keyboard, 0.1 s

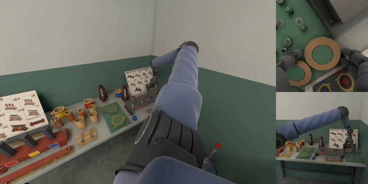R 200 618 1017, -1 100 1, -99 -1 14, 112, tips 0 -68 177, 15 66 178, -15 67 178. Base. Head -68 32. Camera 639, 0 53 84, 100 0 0

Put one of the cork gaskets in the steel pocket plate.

> a1 x23 thumb 0 4 0 index 0 -6 0 middle 0 -5 0
